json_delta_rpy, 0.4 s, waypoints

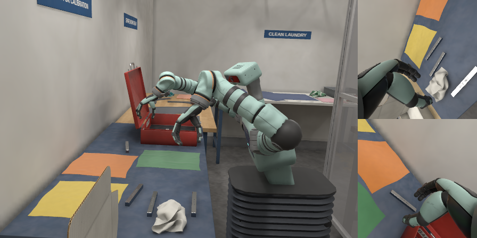R 633 -80 174, 0 0 -100, 99 12 0, 46, tips 13 10 105, 18 69 106, 4 69 105. L 412 454 223, -20 37 -91, -98 -2 21, 46, tips 13 -10 105, 17 -69 105, 4 -68 105. Base. Camera 401 1452 528, 5 -97 -23, -100 -6 4

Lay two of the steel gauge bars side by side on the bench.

{"right": {"position": {"x": 21.9, "y": -1.9, "z": -16.7}, "rotation": {"roll": -0.1, "pitch": 0.1, "yaw": 1.4}, "grip": 0.50, "thumb": {"thumb_x": 0.0, "thumb_y": 6.0, "thumb_z": 0.0}, "index": {"index_x": 0.0, "index_y": -3.1, "index_z": 0.0}, "middle": {"middle_x": 0.0, "middle_y": -2.1, "middle_z": 0.0}}, "left": {"position": {"x": -6.3, "y": 2.0, "z": -27.8}, "rotation": {"roll": -4.2, "pitch": -2.9, "yaw": 0.7}, "grip": 0.49, "thumb": {"thumb_x": 0.0, "thumb_y": -6.1, "thumb_z": 0.0}, "index": {"index_x": 0.0, "index_y": 4.0, "index_z": 0.0}, "middle": {"middle_x": 0.0, "middle_y": 2.0, "middle_z": 0.0}}}
